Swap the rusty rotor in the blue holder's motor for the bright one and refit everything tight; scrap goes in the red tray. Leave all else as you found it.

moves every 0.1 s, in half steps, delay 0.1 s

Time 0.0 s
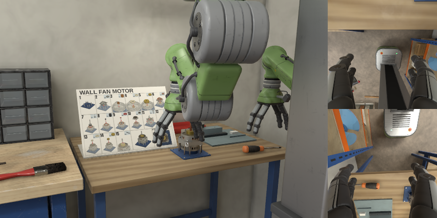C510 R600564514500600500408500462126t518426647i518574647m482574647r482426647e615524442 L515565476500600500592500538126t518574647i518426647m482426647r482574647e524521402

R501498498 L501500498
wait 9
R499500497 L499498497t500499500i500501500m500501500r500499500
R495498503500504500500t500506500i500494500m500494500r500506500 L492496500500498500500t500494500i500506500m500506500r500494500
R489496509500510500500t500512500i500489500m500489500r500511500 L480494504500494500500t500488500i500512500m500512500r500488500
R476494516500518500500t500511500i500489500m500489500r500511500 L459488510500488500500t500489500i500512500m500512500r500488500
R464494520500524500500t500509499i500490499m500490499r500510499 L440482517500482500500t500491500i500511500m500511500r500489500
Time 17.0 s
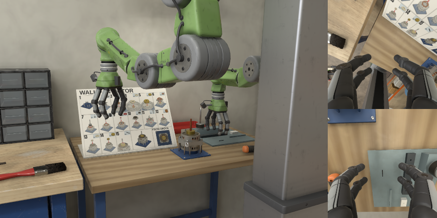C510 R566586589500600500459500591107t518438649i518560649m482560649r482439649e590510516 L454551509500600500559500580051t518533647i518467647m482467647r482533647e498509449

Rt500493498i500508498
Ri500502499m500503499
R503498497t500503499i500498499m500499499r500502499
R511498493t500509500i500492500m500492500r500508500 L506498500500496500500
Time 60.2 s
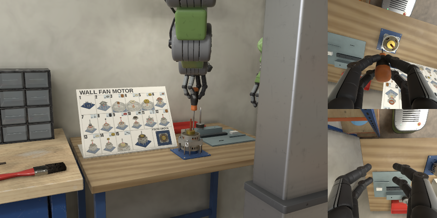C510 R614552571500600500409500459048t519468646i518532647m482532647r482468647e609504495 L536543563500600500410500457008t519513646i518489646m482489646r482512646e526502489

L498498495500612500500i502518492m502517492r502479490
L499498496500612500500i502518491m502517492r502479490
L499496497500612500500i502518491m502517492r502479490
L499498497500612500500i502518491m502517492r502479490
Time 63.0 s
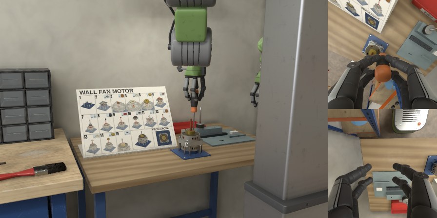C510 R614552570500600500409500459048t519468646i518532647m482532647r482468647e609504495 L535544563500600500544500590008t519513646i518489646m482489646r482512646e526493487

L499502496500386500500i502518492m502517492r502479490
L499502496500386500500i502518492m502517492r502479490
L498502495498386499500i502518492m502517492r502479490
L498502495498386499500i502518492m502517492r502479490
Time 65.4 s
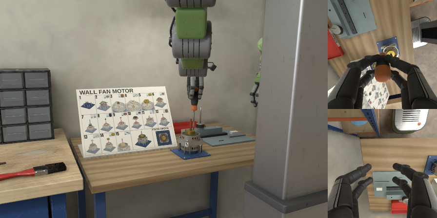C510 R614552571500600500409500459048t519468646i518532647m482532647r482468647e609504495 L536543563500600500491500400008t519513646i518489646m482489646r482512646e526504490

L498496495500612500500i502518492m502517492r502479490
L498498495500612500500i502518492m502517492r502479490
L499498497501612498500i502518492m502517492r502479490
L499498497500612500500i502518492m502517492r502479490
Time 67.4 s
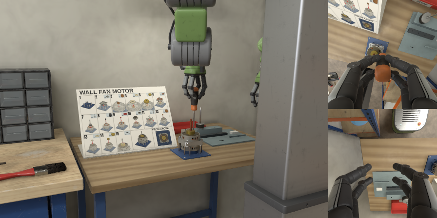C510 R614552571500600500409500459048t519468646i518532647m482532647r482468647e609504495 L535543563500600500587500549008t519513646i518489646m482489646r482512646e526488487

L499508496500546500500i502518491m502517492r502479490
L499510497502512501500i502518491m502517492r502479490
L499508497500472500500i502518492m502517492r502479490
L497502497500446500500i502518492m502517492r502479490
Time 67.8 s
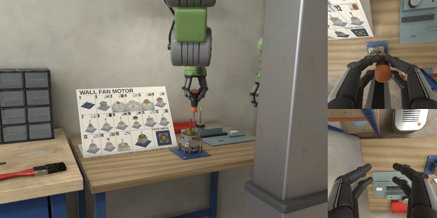C510 R614552570500600500409500459048t519468646i518532647m482532647r482468647e609504495 L536544563500600500593500538008t519513646i518489646m482489646r482512646e526488487

L498502495500456500500i502518492m502517492r502479490
Li502518492m502517492r502479490
Li502518492m503517492r502479490
L499502497i502518492m503517492r502479490
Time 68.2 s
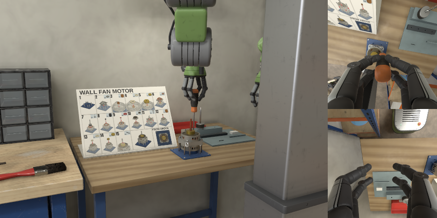C510 R614552570500600500409500459048t519468646i518532647m482532647r482468647e609504495 L535544563500600500584500555008t519513646i518489646m482489646r482512646e526489486

Li502518492m503517492r502479490
L499502496500492500500i502518492m503517492r502479490
L498502495500454500500i502518492m503517492r502479490
L498502495500412500500i502518492m503517492r502479490
L498502495500390500500i502518492m503517492r502479490
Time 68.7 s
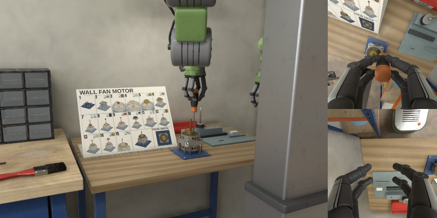C510 R614552570500600500409500459048t519468646i518532647m482532647r482468647e609504495 L535544563500600500562500578008t519513646i518489646m482489646r482512646e526491487

L497502497500386500500i502518492m503517492r502479490
L499502497500386500500i503518492m503517492r502479490
L499502496500386500500i503518492m503517492r502479490
L500502494500386500500i503518492m503517492r502479490
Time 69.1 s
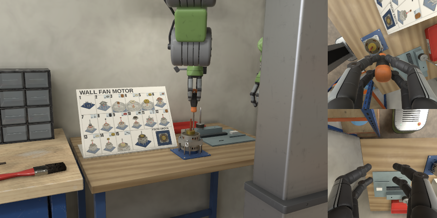C510 R614552570500600500409500459048t519468646i518532647m482532647r482468647e609504495 L535544563500600500484500599008t519513646i518489646m482489646r482512646e526495487

L498502495498386499500i503518492m503517492r502479490
L499502496498386499500i503518492m503517492r502479490
L499502496500386500500i503518492m503517492r502479490
L499502496500386500500i503518492m503517492r502479490
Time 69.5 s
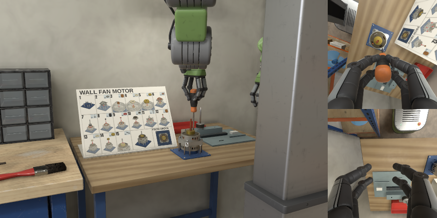C510 R614552570500600500409500459048t519468646i518532647m482532647r482468647e609504495 L535544563500600500416500555008t519513646i518489646m482489646r482512646e526499488

L499502496500386500500i503518492m503517492r502479490
L499502496500386500500i503518492m503517492r502479490
L499502496500386500500i503518492m503517492r502479490
L499502496500386500500i503518492m503517492r502479490
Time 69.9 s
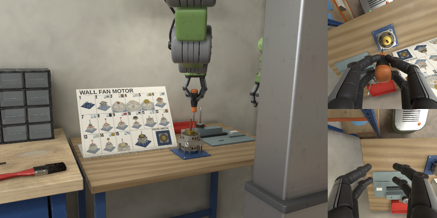C510 R614552570500600500409500459048t519468646i518532647m482532647r482468647e609504495 L536544563500600500403500475008t519513646i518489646m482489646r482512646e526502488

L499502496500386500500i503518492m503517492r502479490
L499502497500386500500i503518492m503517492r502479490
L499502497500386500500i503518492m503517492r502479490
L499502497500386500500i503518492m503517492r502479490
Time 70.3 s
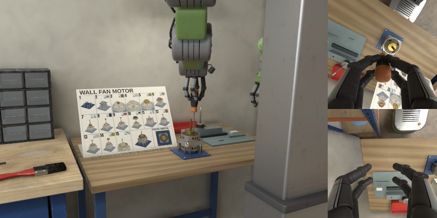C510 R614552570500600500409500459048t519468646i518532647m482532647r482468647e609504495 L536544563500600500453500412008t519513646i518489646m482489646r482512646e526504489

L498502495500386500500i503518492m503517492r502479490
L498502495501386498500i503518492m503517492r502479490
L497500497500394500500i503518492m503517492r502479490
L499492497500432500500i503518492m503517492r502479490
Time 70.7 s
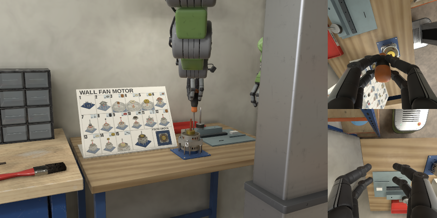C510 R614552570500600500409500459048t519468646i518532647m482532647r482468647e609504495 L536544563500600500531500405008t519513646i518489646m482489646r482512646e526505490

L499484496500482500500i503518492m503517492r502479490
L499484496500540500500i503518491m503517492r502479490
L499492496500586500500i503518491m503517492r502479490
R499498496 L498496493500608500500i503518491m503517492r502479490
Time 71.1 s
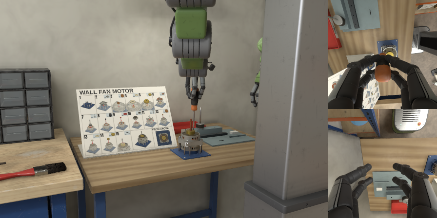C510 R614552571500600500409500459048t519468646i518532647m482532647r482468647e609504495 L536542563500600500511500401008t519513646i518489646m482489646r482512646e526504490

L498496495500612500500i503518492m503517492r502479490
L499498496501612498500i503518492m503517492r502479490
L499498497501612498500i503518491m503517491r502479489
L497498497500612500500i503518491m503517492r502479490
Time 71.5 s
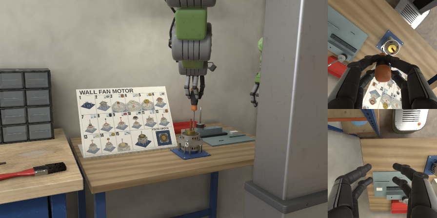C510 R614552570500600500409500459048t519468646i518532647m482532647r482468647e609504495 L536542563500600500434500425008t519513646i518489646m482489646r482512646e526502489

L498498495500612500500i503518491m503517492r502479490
L498498495500612500500i503518491m503517492r502479490
L499498496500612500500i503518491m503517492r502479490
L499496497502612501500i503518491m503517492r502479490
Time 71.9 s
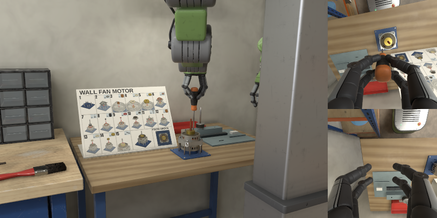C510 R614552571500600500409500459048t519468646i518532647m482532647r482468647e609504495 L535542563500600500400500498008t519513646i518489646m482489646r482512646e526500489

L499496496500612500500i503518492m503517492r502479490
L498498495500612500500i503518492m503517492r502479490
L499498497501612498500i503518491m503517492r502479490
L499498497500612500500i503518491m503517492r502479490
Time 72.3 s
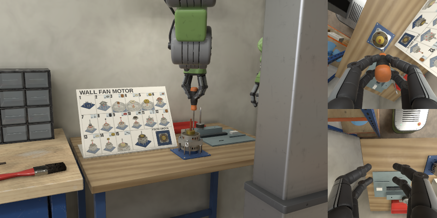C510 R614552571500600500409500459048t519468646i518532647m482532647r482468647e609504495 L535542563500600500431500573008t519513646i518489646m482489646r482512646e526497488

L499498497500612500500i503518491m503517492r502479490e499474497
L499498497500612500500i503518491m503517492r502479490
L499496497503612499500i503518491m503517492r502479490
L499496496503612499500i503518491m503517492r502479490
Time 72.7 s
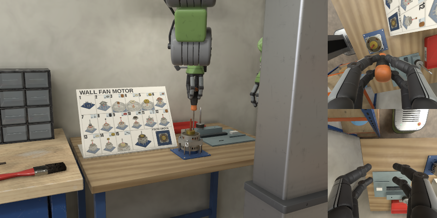C510 R614552571500600500409500459048t519468646i518532647m482532647r482468647e609504495 L535542563500600500507500600008t519513646i518489646m482489646r482512646e526492487

L498498495500612500500i503518491m503517492r502479490
L499498497500612500500i503518491m503517492r502479490
L501498498500608500500i503518491m503517492r502479490
L499500497500596500500i503518491m503517492r502479490
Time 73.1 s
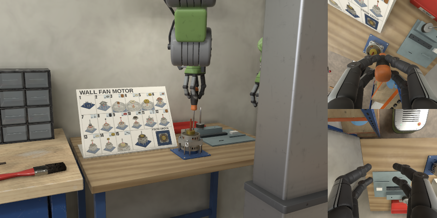C510 R614552570500600500409500459048t519468646i518532647m482532647r482468647e609504495 L535542563500600500578500563008t519513646i518489646m482489646r482512646e526488487

L499502497500580500500i503518491m503517492r502479490e499496502
L499508496501548498500i503518491m503517492r502479490
L499512496503512499500i503518491m503517492r502479490
L497508497502472501500i503518491m503517492r502479490
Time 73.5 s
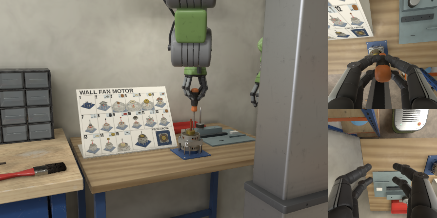C510 R614552571500600500409500459048t519468646i518532647m482532647r482468647e609504495 L536544563500600500595500530008t519513646i518489646m482489646r482512646e525489486

L498502495500446500500i503518492m503517492r502479490
L499502496500456500500i503518492m503517492r502479490
Li503518492m503517492r502479490
Li503518491m503517492r502479490
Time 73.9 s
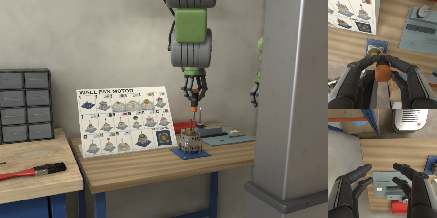C510 R614552570500600500409500459048t519468646i518532647m482532647r482468647e609504495 L535544563500600501584500554008t519513646i518489646m482489646r482512646e526490486

Li503518491m503517492r502479490
L498502495498492499500i503518491m503517492r502479490
L498502495498452499500i503518491m503517492r502479489
L497502497500412500500i503518492m503517492r502479490
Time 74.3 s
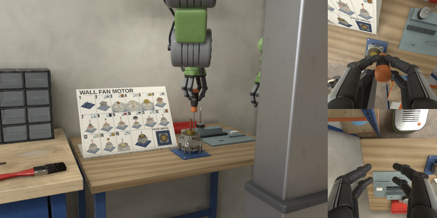C510 R614552570500600500409500459048t519468646i518532647m482532647r482468647e609504495 L535544563500600500576500565008t519513646i518489646m482489646r482512646e525491487

L498502495500392500500i503518492m503517492r502479490
L499502496500386500500i503518492m503517492r502479490
L499502496500384500500i503518491m503517492r502479490
L499502496500386500500i503518491m503517492r502479490
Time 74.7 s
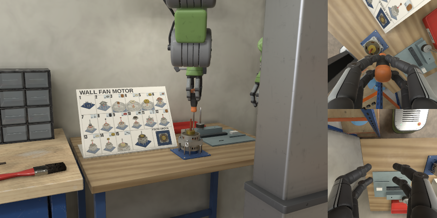C510 R614552570500600500409500459048t519468646i518532647m482532647r482468647e609504495 L535544563500600501505499600008t519513646i518489646m482489646r482512646e526495487

L498502495498386499500i503518491m503517492r502479490
L499502496498386499500i503518492m503517492r502479490
L499502496500386500500i503518492m503517492r502479490
L500502494500386500500i503518492m503517492r502479490
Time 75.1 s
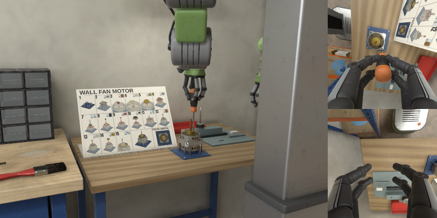C510 R614552570500600500409500459048t519468646i518532647m482532647r482468647e609504495 L535544563500600501430500572008t519513646i518489646m482489646r482512646e526499488

L500502494498386499500i503518492m503517492r502479490
L499502496498386499500i503518492m503517492r502479490
L499502497500386500500i503518492m503517492r502479490
L499502496500386500500i503518491m503517492r502479490
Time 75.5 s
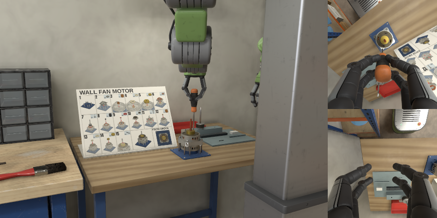C510 R614552570500600500409500459048t519468646i518532647m482532647r482468647e609504495 L535544563500600500400500497008t519513646i518489646m482489646r482512646e526502489

L499502496500386500500i503518491m503517492r502479490
L499502496500384500500i503518492m503517492r502479490
L499502496500386500500i503518492m503517492r502479490
L499502496500386500500i503518492m503517492r502479490
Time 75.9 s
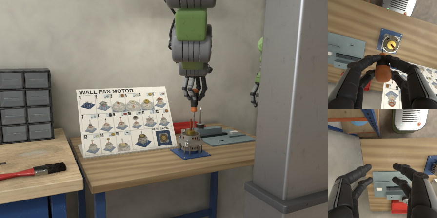C510 R614552570500600500409500459048t519468646i518532647m482532647r482468647e609504495 L536544563500600500435500424008t519513646i518489646m482489646r482512646e526504489

L499502497500386500500i503518492m503517492r502479490
L499502497500386500500i503518492m503517492r502479490
L498502495500386500500i503518491m503517492r502479490
L498500495500394500500i503518491m503517492r502479490
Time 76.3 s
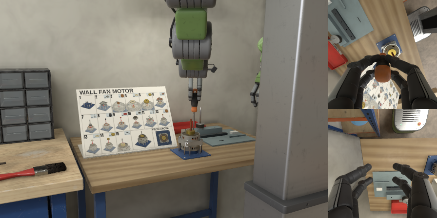C510 R614552570500600500409500459048t519468646i518532647m482532647r482468647e609504495 L536544563500600500512500401008t519513646i518489646m482489646r482512646e526505490

L498492495500432500500i503518491m503517492r502479490
L499484496501480498500i503518492m503517492r502479490
L499484497500540500500i503518492m503517492r502479490
L498492495500588500500i503518492m503517492r502479490
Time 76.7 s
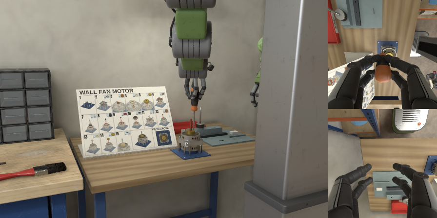C510 R614552571500600500409500459048t519468646i518532647m482532647r482468647e609504495 L536542563500600500529500404008t519513646i518489646m482489646r482512646e526505490

L500496494500608500500i503518491m503517492r502479490
L498498495500612500500i503518491m503517492r502479490
L499496496500612500500i503518491m503517492r502479490
L498498495500612500500i503518491m503517492r502479489
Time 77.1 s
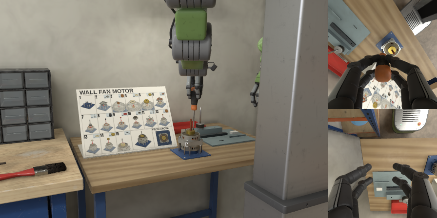C510 R614552570500600500409500459048t519468646i518532647m482532647r482468647e609504495 L536542563500600500450500413008t519513646i518489646m482489646r482512646e526503490

L497498497500612500500i503518491m503517492r502479489
L498498495500612500500i503518491m503517492r502479489
L499498496500612500500i503518491m503517492r502479490
L499498496500612500500i503518491m503517492r502479490
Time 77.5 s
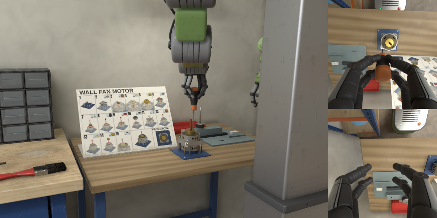C510 R614552571500600500409500459048t519468646i518532647m482532647r482468647e609504495 L535542563500600500402500478008t519513646i518489646m482489646r482512646e526501489

L499496497500612500500i503518491m503517492r502479490
L497496497501612498500i503518491m503517492r502479490e497476497
L497498497500612500500i503518491m503517492r502479490
L499498497500612500500i503518491m503517492r502479490
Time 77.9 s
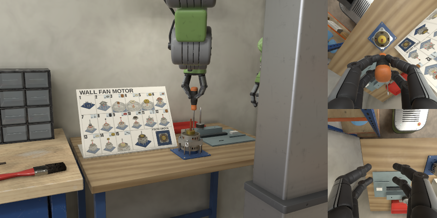C510 R614552571500600500409500459048t519468646i518532647m482532647r482468647e609504495 L535542563500600500418500558008t519513646i518489646m482489646r482512646e526497488

L499500496500612500500i503518491m503517492r502479490
L499498497500610500500i503518491m503517492r502479490
L499498497500610500500i503518491m503517492r502479490
L499496497501612498500i503518491m503517492r502479489
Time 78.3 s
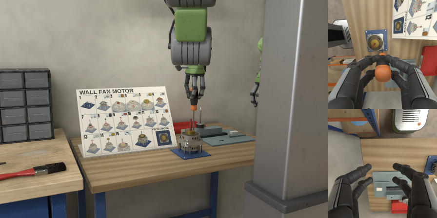C510 R614552571500600500409500459048t519468646i518532647m482532647r482468647e609504495 L535542563500600499487500599008t519513646i518489646m482489646r482512646e526493488

L499496496501612498500i503518491m503517492r502479489
L499496496502612501500i503518491m503517492r502479490
L499498496502612501500i503518491m503517492r502479490
L499500497500610500500i503518491m503517492r502479490
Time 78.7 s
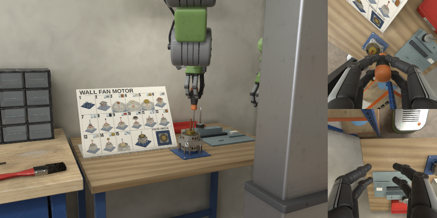C510 R614552571500600500409500459048t519468646i518532647m482532647r482468647e609504495 L535542563500600500564500576008t519513646i518489646m482489646r482512646e526490487

L499500497500598500500i503518491m503517492r502479490
L499502497501580498500i503518491m503517492r502479490
L499510496501546498500i503518491m503517492r502479490e500506500
Re501500504 L499512497500512500500i503518491m503517492r502479490e501516504
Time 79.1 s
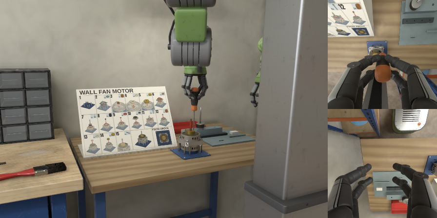C510 R614552571500600500409500459048t519468646i518532647m482532647r482468647e609504495 L535543563500600500596500529008t519513646i518489646m482489646r482512646e525488486

L499508496500472500500i503518491m503517492r502479489e501514504
L499502496500444500500i503518491m503517492r502479489
L498502495500456500500i503518491m503517492r502479489
L498502495500482500500i503518491m503517492r502479490
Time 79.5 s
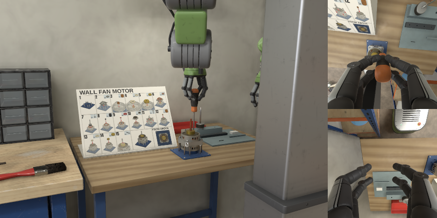C510 R614552570500600500409500459048t519468646i518532647m482532647r482468647e609504495 L535544563500600500585500552008t519513646i518489646m482489646r482512646e526490487

Li503518491m503517492r502479490
L499502497i503518491m503517492r502479490
Li503518491m503517492r502479490
Li503518491m503517492r502479490
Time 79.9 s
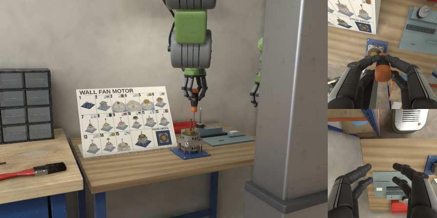C510 R614552570500600500409500459048t519468646i518532647m482532647r482468647e609504495 L535544563500600500585500553008t519513646i518489646m482489646r482512646e526490487

L499502496500492500500i503518491m503517492r502479490
L499502496500452500500i503518491m503517492r502479490
L498502495500412500500i503518491m503517492r502479490
L498502495500390500500i503518491m503517492r502479490
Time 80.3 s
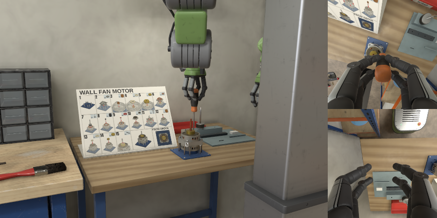C510 R614552570500600500409500459048t519468646i518532647m482532647r482468647e609504495 L535544563500600500563500577008t519513646i518489646m482489646r482512646e526492487

L498502495500386500500i503518491m503517492r502479490
L498502495498386499500i503518492m503517492r502479490
L499502496498386499500i503518492m503517492r502479490
L499502496500384500500i503518492m503517492r502479490
